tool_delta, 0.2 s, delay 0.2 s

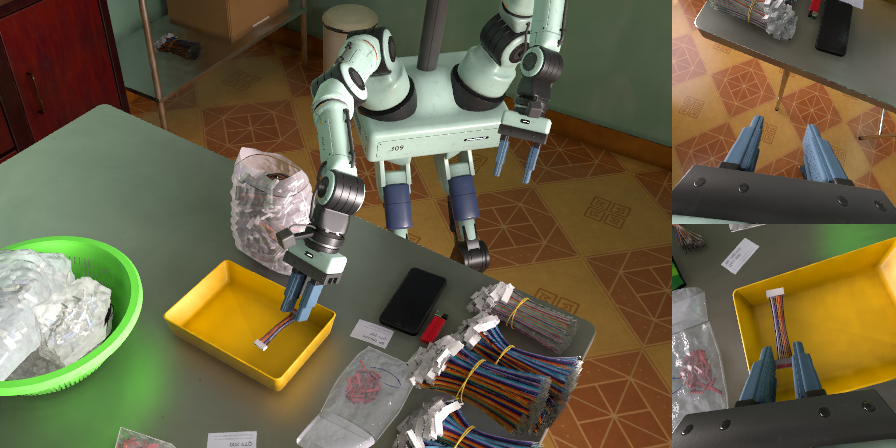R -66 949 861, -35 83 -43, -77 1 64, 23. L 365 898 1189, -22 83 -52, -92 0 40, 49. Camera 1029, 0 66 75, 100 -1 0

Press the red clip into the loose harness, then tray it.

R487500517500500500491 L500500500
